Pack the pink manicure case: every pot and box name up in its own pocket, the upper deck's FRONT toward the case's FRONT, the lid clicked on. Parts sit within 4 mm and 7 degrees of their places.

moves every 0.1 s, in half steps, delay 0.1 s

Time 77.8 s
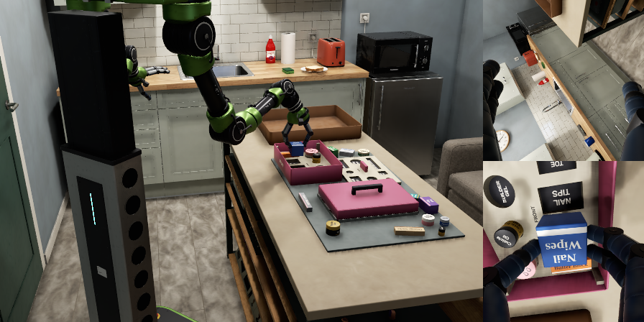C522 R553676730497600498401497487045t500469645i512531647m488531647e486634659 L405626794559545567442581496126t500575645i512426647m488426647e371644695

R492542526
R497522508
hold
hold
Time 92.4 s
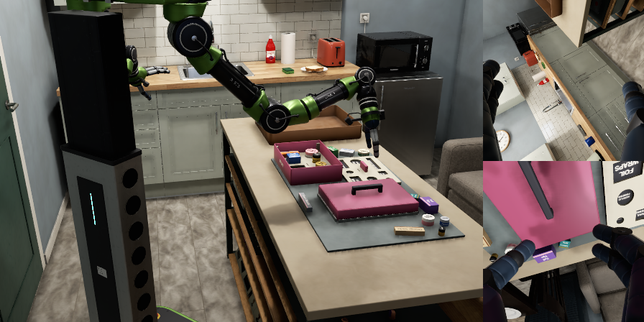C522 R613652653520598503508495600062t500460645i512539647m488539647e523618645 L405625794559545567442581496126t500575645i512426647m488426647e371644694

hold
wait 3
R494498501
hold
hold
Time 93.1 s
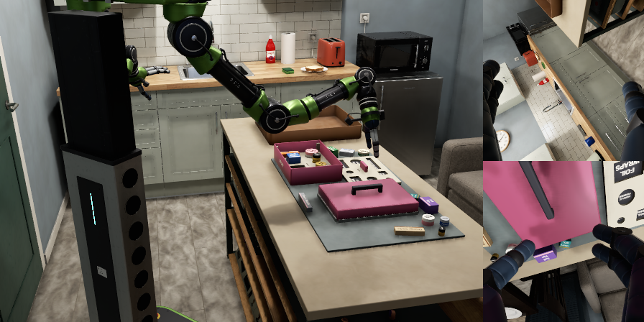C522 R612652653520598503508495600062t500460645i512539647m488539647e523618645 L405626794559545567442581496126t500575645i512426647m488426647e371644694

hold
hold
B499497506
B497492517
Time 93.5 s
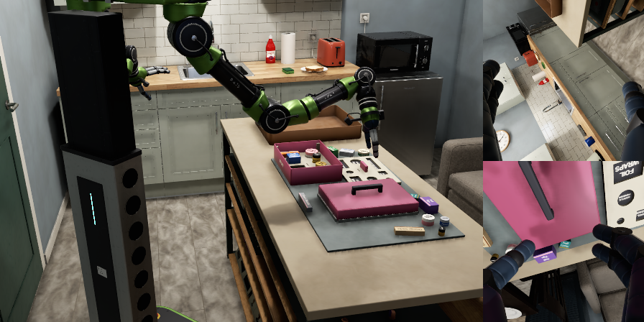C522 R612652653520598503508495600062t500460645i512539647m488539647e522619645 L405626794559545567442581496126t500575645i512426647m488426647e371644694

B495485530
B494480541
B493475551
B491470560
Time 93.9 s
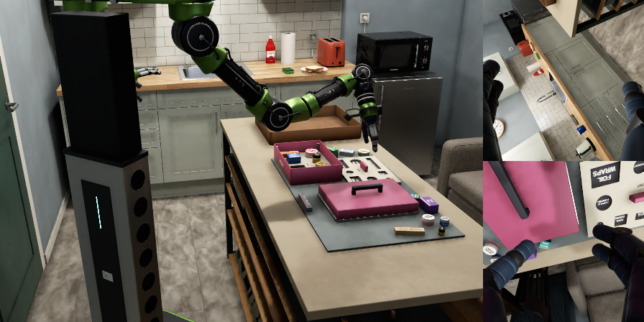C522 R614652668520598505498495600062t500460645i512539647m488539647e525619650 L394626788553545572443582491126t500575645i512426647m488426647e371644687

B490466568
B490464573
B490462577
B490461579
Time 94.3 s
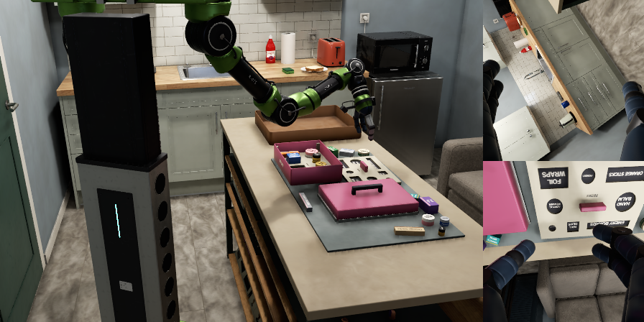C522 R615652695518598508481495598062t500460645i512539647m488539647e531619662 L377625774539545580445582481126t500575645i512426647m488426647e372644669

B490462578
B490463575
B490465571
R497496498 B491468566
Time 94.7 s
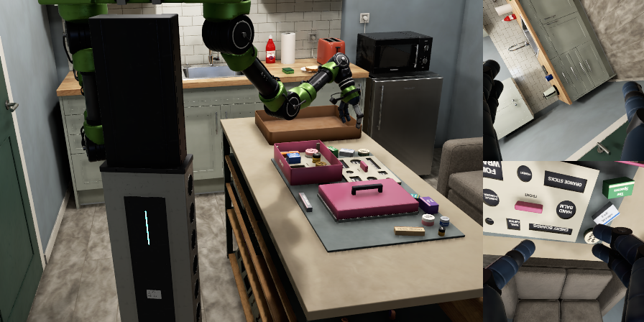C522 R608652733515598513456495590062t500460645i512539647m488539647e534618678 L358626749517545588452581468126t500575645i512426647m488426647e378644648

B492472558
B493477548
B495482537
B496488525
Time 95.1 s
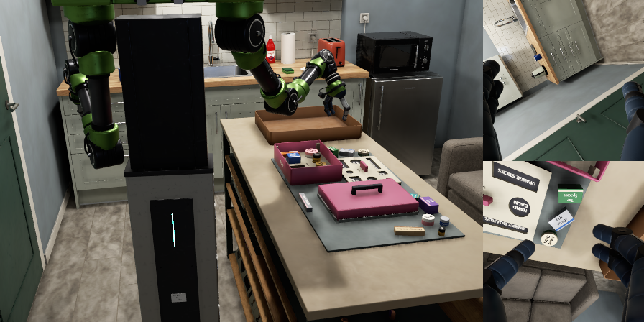C522 R598652755513598515442495582062t500460645i512539647m488539647e534618691 L349625731503545589458581460126t500575645i512426647m488426647e386644634

B498494513
hold
hold
hold
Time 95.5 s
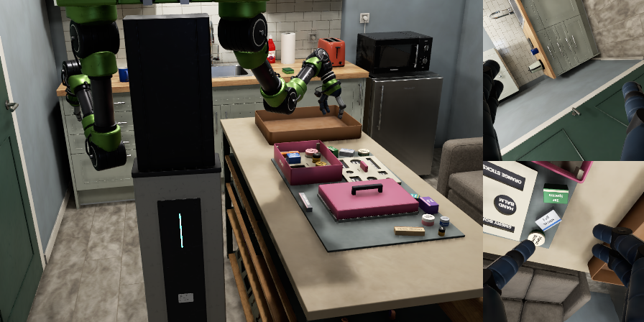C522 R595652760513598515440495580062t500460645i512539647m488539647e534619694 L347625727500545589459581459126t500575645i512426647m488426647e388644630

hold
hold
R499500497 L499500497
R499510497e499510502 L499510497e499510502
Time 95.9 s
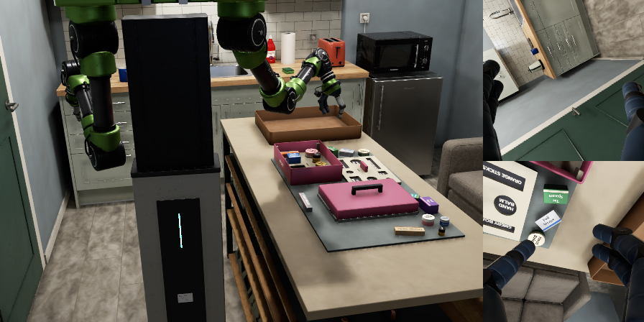C522 R595652760513598516440495580062t500460645i512539647m488539647e534619694 L347626727500545589459581459126t500575645i512426647m488426647e388644630

R497526498e499526502 L497528498e499528502
R497544498e499542502 L497546498e500544500
R497556498e500552500 L497558498e503552495
R498558499e500552500 L499560497e503552495
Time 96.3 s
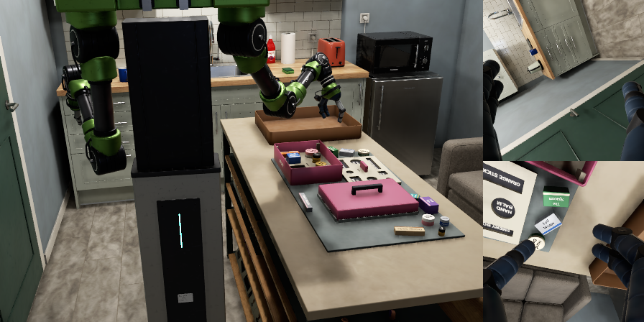C522 R595656760513598516440495580062t500460645i512539647m488539647e534622694 L347630727500545589459581459126t500575645i512426647m488426647e388647630

R499556497e500552500 L499558497e502552497
R499548497e501550503 L499550497e499552502
R499536497e502548504 L499538497e492552512
hold
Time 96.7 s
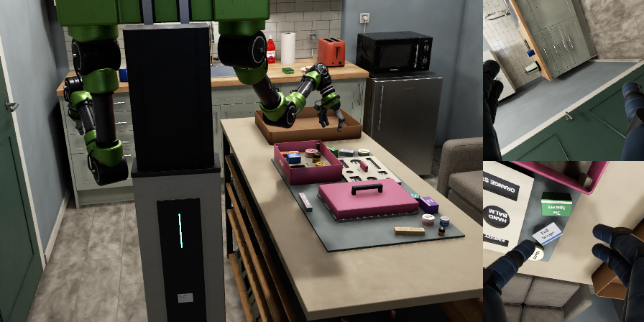C522 R595668760513598515440495580062t500460645i512539647m488539647e534632694 L347641727500545589459581459126t500575645i512426647m488426647e389657629

hold
L497500498
R498500496
hold
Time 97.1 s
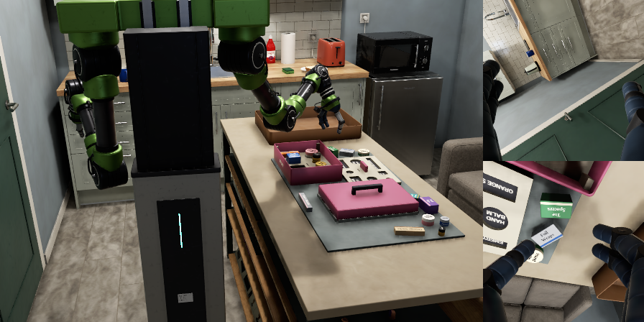C522 R595669760513598516440495580062t500460645i512539647m488539647e534635694 L347642727500545589459581459126t500575645i512426647m488426647e388661630

hold
R498500499499502502500
R499502497495504504500
R501512496494508505500
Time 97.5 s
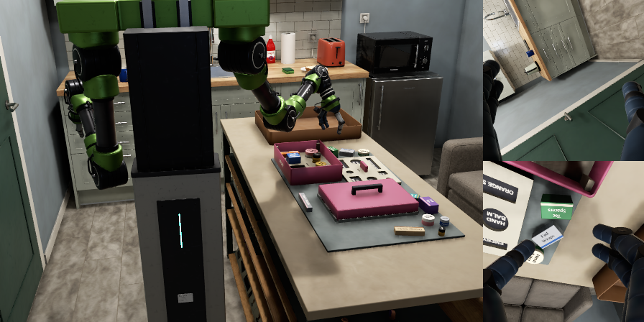C522 R595669760512598515440495580062t500460645i512539647m488539647e534635694 L347642727500545589459581459126t500575645i512426647m488426647e388661630

R503526495490512508500
R503544495488516511500
R504556498484518516500
R502562497484518516500
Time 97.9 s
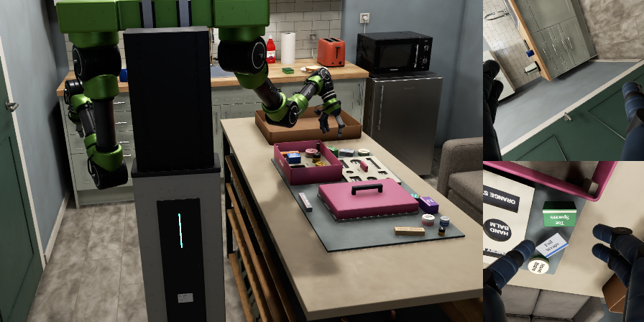C522 R595675760508599508446497584062t500460645i512539647m488539647e536632697 L347642727500545589459581459126t500575645i512426647m488426647e388661630

R502558497487516513500
R501546496492512509500
R498530496
R498514496
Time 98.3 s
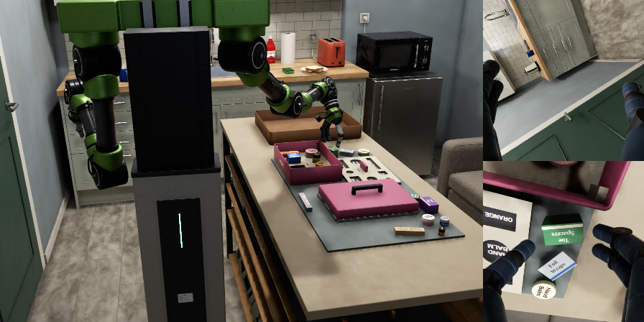C522 R596685759500600500454500589062t500460645i512539647m488539647e540624702 L347643727500545589459581459126t500575645i512426647m488426647e388661630

hold
hold
hold
R499512497
R501524498500498500500
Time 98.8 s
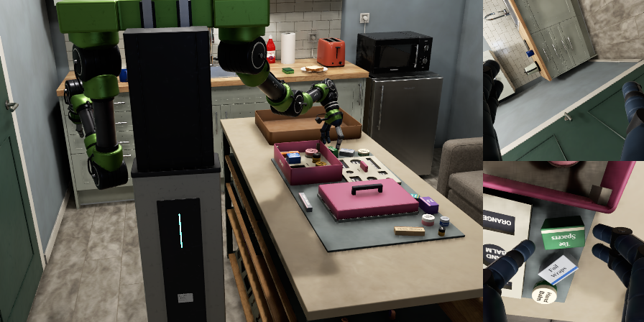C522 R596686759500600500455500589062t500460645i512539647m488539647e541624702 L347643727500545589459581459126t500575645i512426647m488426647e388661630

R499532497
R498526499t500504500i500496500m500496500
R498516499t500505500i500495500m500495500
Rt500505500i500495500m500495500
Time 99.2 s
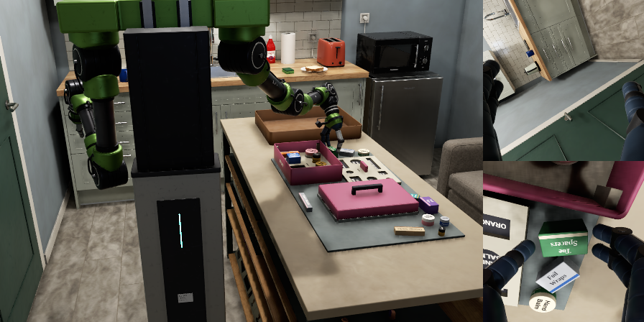C522 R596691759500600500454500589061t500460645i512539647m488539647e541622703 L347643727500545589459581459126t500575645i512426647m488426647e388661630

Rt500505500i500495500m500495500
R498498496t500505500i500495500m500495500
Rt500505500i500495500m500495500
Rt500501500i500499500m500499500
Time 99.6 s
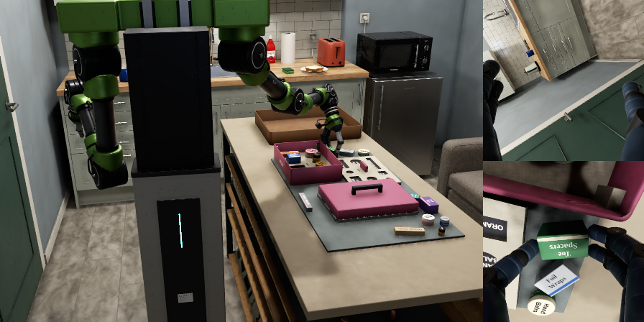C522 R596692759500600500454500589049t500466646i512533647m488533647e542622703 L347643727500545589459581459126t500575645i512426647m488426647e388661630

Rt500505499i500497499m500497499
Rt500508498i500494498m500494498
Rt500509498i500493499m500493499
R498496496t500509498i500492499m500492499
R497484498
R498466499
R498436499505496496500
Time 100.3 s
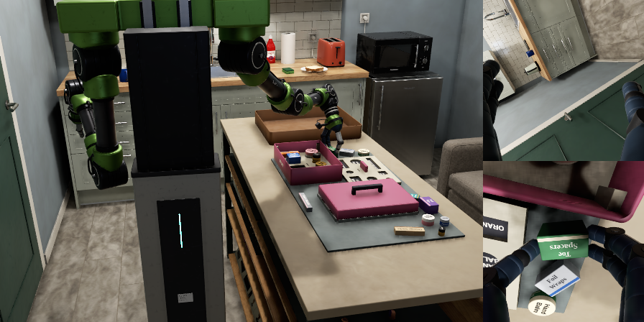C522 R596692759500600500454500589047t500468645i512532647m488532647e541623703 L347643727500545589459581459126t500575645i512426647m488426647e388661630

R496414495509490494500
R487404484513476487500
R477404470514464483500
R460422446509454484500
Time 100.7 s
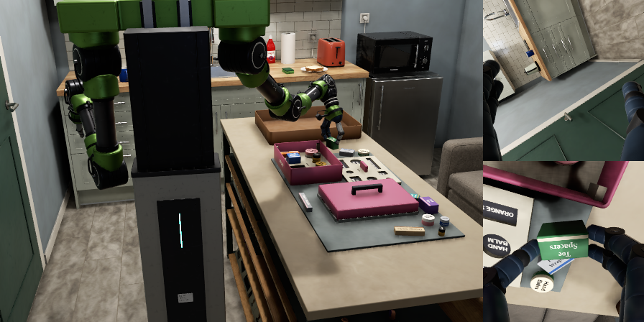C522 R596679759503600504449498586047t500468645i512532647m488532647e538629699 L347643727500545589459581459126t500575645i512426647m488426647e388661630

R446446424498450492500
R434470406492446502500
R428488397487444508500
R425496393487442513500
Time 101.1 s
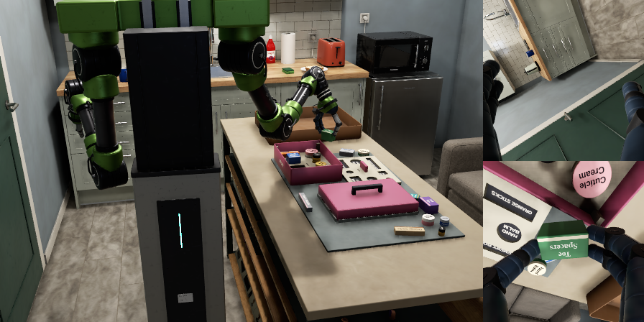C522 R588669748507599509427500568047t500468645i512532647m488532647e529643686 L347643727500545589459581459126t500575645i512426647m488426647e388661630

R424500392487440515500
R422502391491436513500
R422508391494432508500
R424526392498430506500
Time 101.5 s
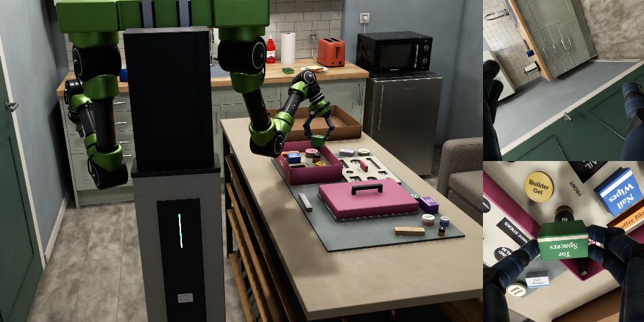C522 R574669730498600503407497538047t500468645i512532647m488532647e520653671 L347643727500545589459581459126t500575645i512426647m488426647e388661630

R426544396499430504500
R437562408499440504500
R449570426499452504500
R465564452499468502500
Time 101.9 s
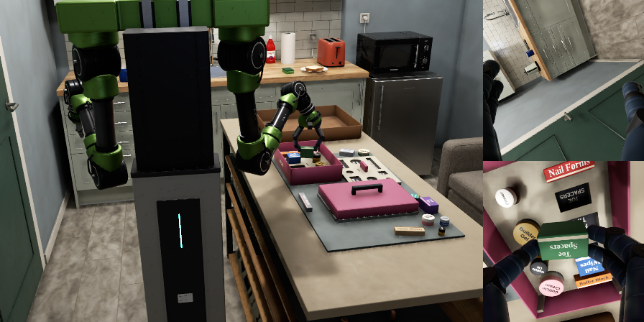C522 R562675712494600500400494498047t500468645i512532647m488532647e506660649 L346643727500545589459582459126t500575645i512426647m488426647e388661630

R481548475499482502500
R492526490
R498512496
hold
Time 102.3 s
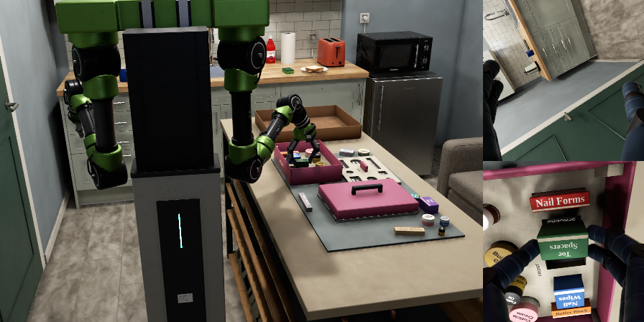C522 R557684706493600498402493483047t500468645i512532647m488532647e500661638 L346643727500545589459582459126t500575645i512426647m488426647e388661631

hold
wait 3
R501500498
R503500499
hold
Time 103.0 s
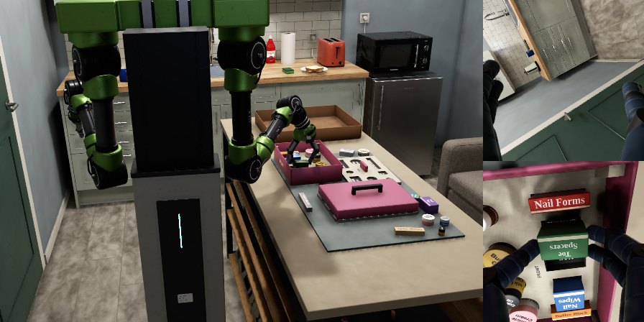C522 R557685706493600498402493483047t500468645i512532647m488532647e499661638 L346643727500545589459582459126t500575645i512426647m488426647e388661630

hold
hold
R501502498
R501508498502500501500
R501512498
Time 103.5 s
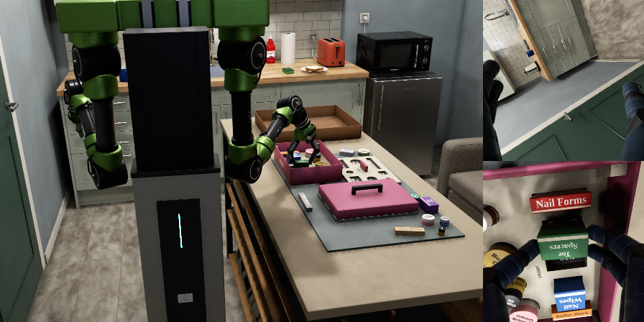C522 R557685706493600498402493483047t500468645i512532647m488532647e500661638 L346643727500545589459582459126t500575645i512426647m488426647e388661630

R499516497
R499522497
R498526496
R499520497
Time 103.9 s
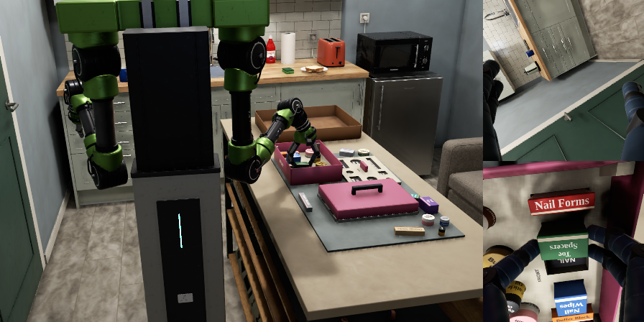C522 R557688706492600499402492483047t500468645i512532647m488532647e499661637 L346643727500545589459582459126t500575645i512426647m488426647e388661630

hold
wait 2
Rt500506499i500494499m500495499
Rt500502500i500498500m500498500
Rt500499500i500501500m500501500
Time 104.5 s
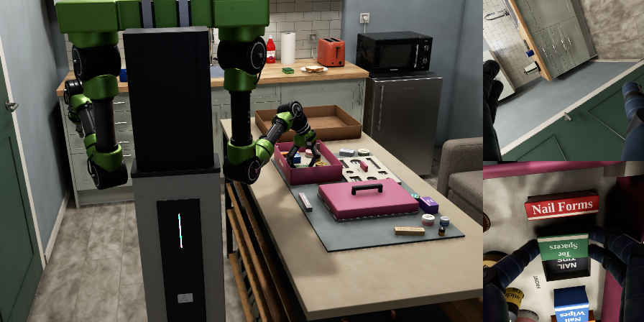C522 R557690706493600499402492483047t500467645i512532647m488532647e498661636 L346643727500545589459582459126t500575645i512426647m488426647e388661631

Rt500498500i500502500m500502500
Rt500497500i500503500m500503500
R498500499i500503500m500503500
Rt500498500
hold
R501496498
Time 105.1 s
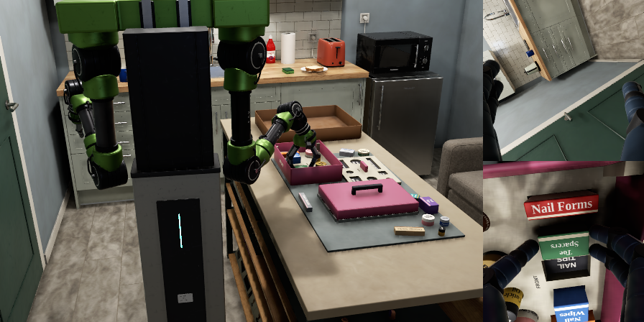C522 R557690706493600499402493483054t500464645i512536647m488536647e498661636 L346643727500545589459582459126t500575645i512426647m488426647e388661630

R505482496t500499500
R512464489500504500500t500496500i500504500m500504500
R533438474501514498500t500490500i500510500m500510500
R557420456501526498500
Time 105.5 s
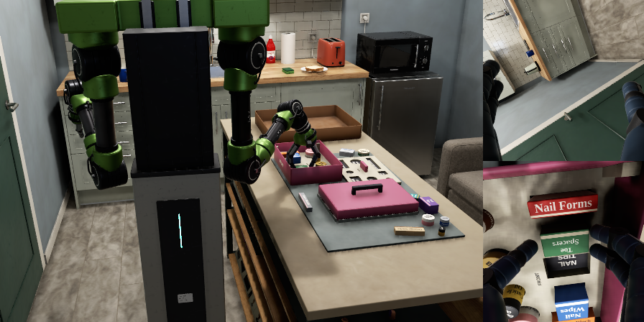C522 R557689706493600499402493483056t500463645i512536647m488536647e499661637 L346643727500545589459582459126t500575645i512426647m488426647e388661630

R586428435501538498500t500493500
R608448421499548497500
R622474411498554499500
R627488407497556498500
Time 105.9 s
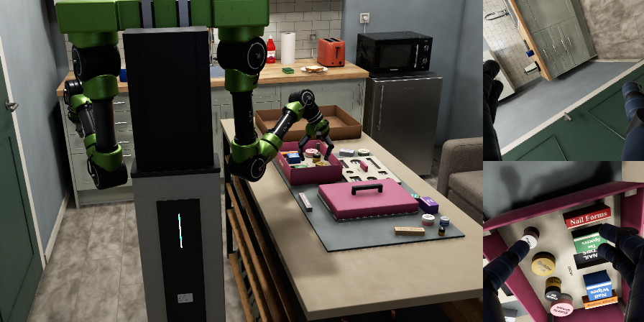C522 R568677699493600501400493500074t500454645i512545647m488545647e504661643 L346643727500545589459582459126t500575645i512426647m488426647e388661630

R628498406497556498500
R626500405498556496500
R626500405498556496500
R628500406498558496500
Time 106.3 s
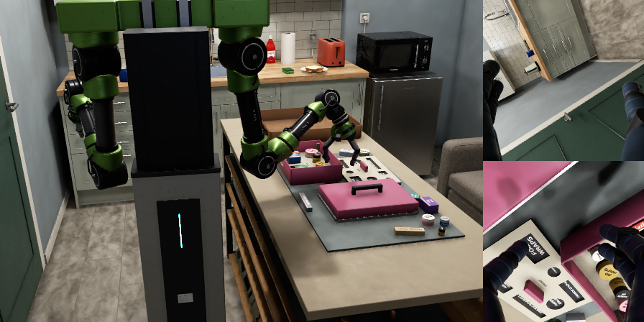C522 R592675681495600503407494536075t500453645i512546647m488546647e514660647 L347643727500545589459582459126t500575645i512426647m488426647e388661630

R628500406498558496500
R628500406496556495500
R627500407495556497500
R627498407495556497500
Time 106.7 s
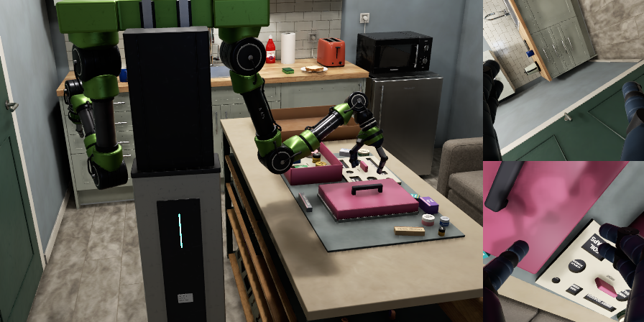C522 R614675665497600503424496565075t500453645i512546647m488546647e529656649 L347643727500545589459582459126t500575645i512426647m488426647e388661631

R628498406497558498500
R628500406497556498500
R625512406497556498500
R619526412495554497500
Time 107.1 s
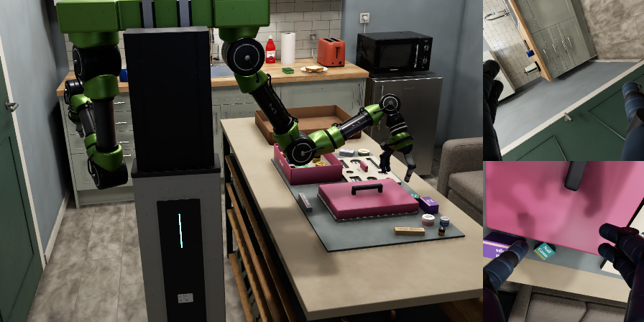C522 R636675649498600502450497587075t500453645i512546647m488546647e548647648 L347643727500545589459582459126t500575645i512426647m488426647e388661631

R601546424497546498500
R580560441498536496500
R549556463498522496500
R525542481499512497500
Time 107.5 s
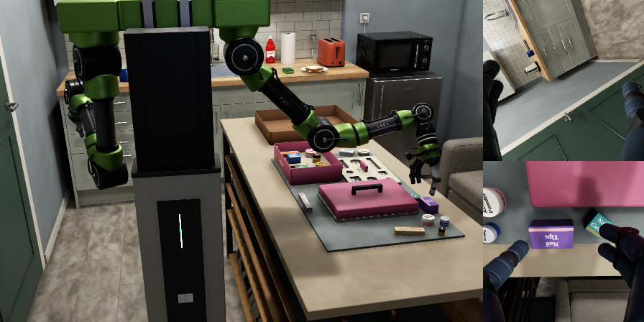C522 R655682635499600501477499597075t500453645i512546647m488546647e565634645 L347642727500545589459582459126t500575645i512426647m488426647e388661631

R506522495
R501508498
R498502499
hold
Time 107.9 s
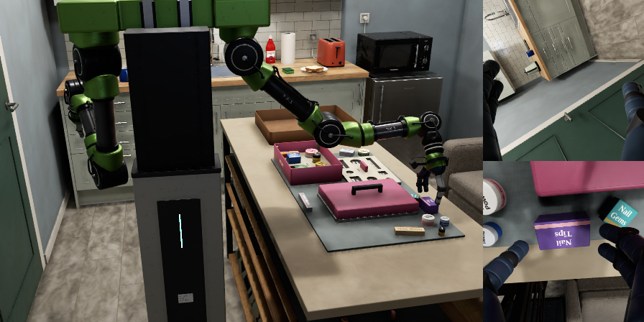C522 R658687633500600500482500598075t500453645i512546647m488546647e569631644 L347643727500545589459581459126t500575645i512426647m488426647e388661631

hold
R497504498498500499500
R494510498
R494518498
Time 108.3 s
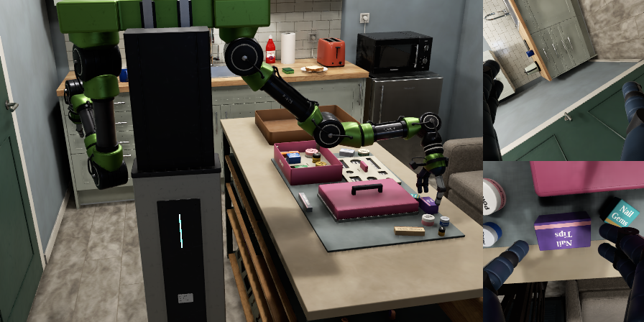C522 R658688633500600500482500598075t500453645i512546647m488546647e569631644 L347642727500545589459581459126t500575645i512426647m488426647e388661631

R497522498
R497522498
R498518499t500504500i500496500m500496500
R498510499t500505500m500495500
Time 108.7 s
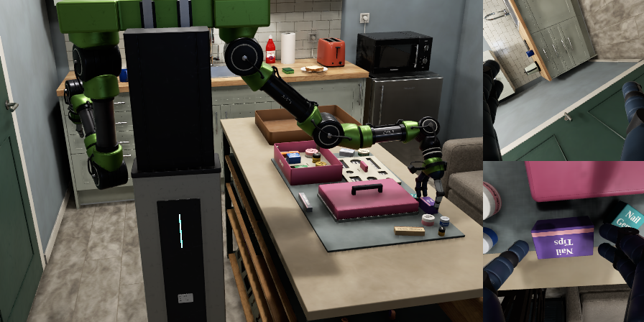C522 R657692633500600500482500598075t500453645i512546647m488546647e568632644 L347643727500545589459581459126t500575645i512426647m488426647e388661631

Rt500505500i500495500
Rt500505500i500495500m500495500
Rt500505500i500495500m500495500
Rt500505500i500495500m500495500
Rt500501500i500499500m500499500
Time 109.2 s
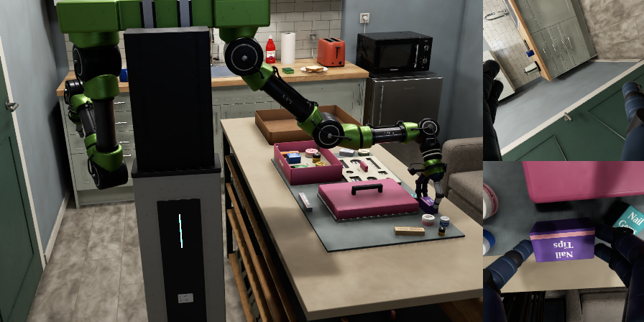C522 R657693633500600500482500598063t500459646i512539647m488539647e568632644 L347643727500545589459581459126t500575645i512426647m488426647e388661631

Rt500505499i500497499m500497499
Rt500508499i500495499m500494499
Rt500510499i500493499m500493499
R498496499i500492499m500492499
R498484499t500509499
R496464499
R484434509500494500500
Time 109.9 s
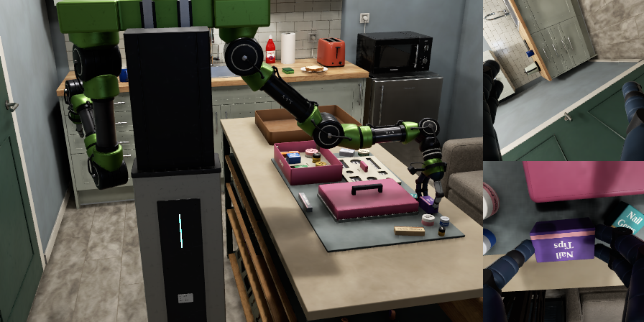C522 R658692633500600500482500598061t500461645i512539646m488539646e568632644 L347642727500545589459581459126t500575645i512426647m488426647e388661631

R467408523502488501500
R443396544503476502500
R422400561503468502500
R404424577505458503500
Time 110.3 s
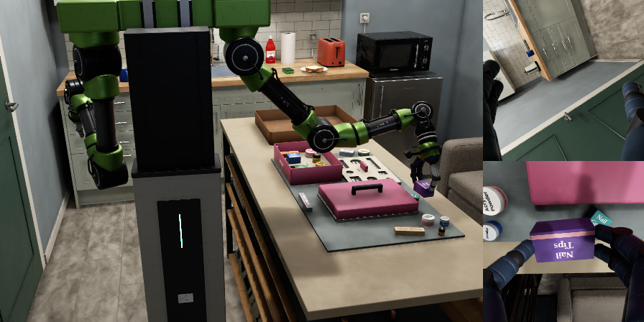C522 R653679637500600500476500597061t500461645i512539646m488539646e564636645 L347642727500545589459581459126t500575645i512426647m488426647e388661631

R391450588505454503500
R384474595505450503500
R381490596505448503500
R381496596505448506500
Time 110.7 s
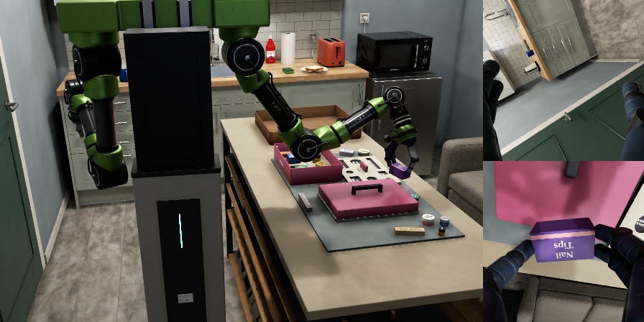C522 R634668654499600503448497585061t500461645i512539646m488539646e550646649 L347643727500545589459581459126t500575645i512426647m488426647e388661631

R381500596505448506500
R383500597505448506500
R382500598505448506500
R383500597504448505500
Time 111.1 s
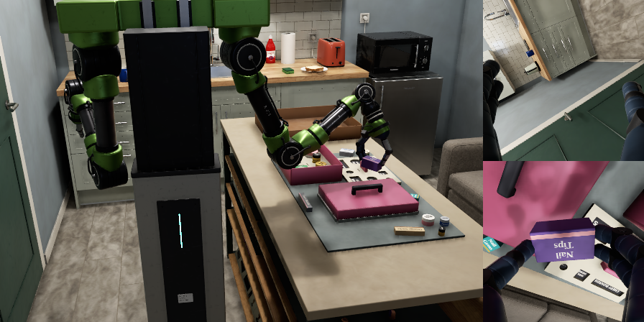C522 R614668671495600504425493565061t500461645i512539646m488539646e535653652 L347643727500545589459581459126t500575645i512426647m488426647e388661631

R380500597503448507500
R381500596503450507500
R383500597504450508500
R383500597504450508500
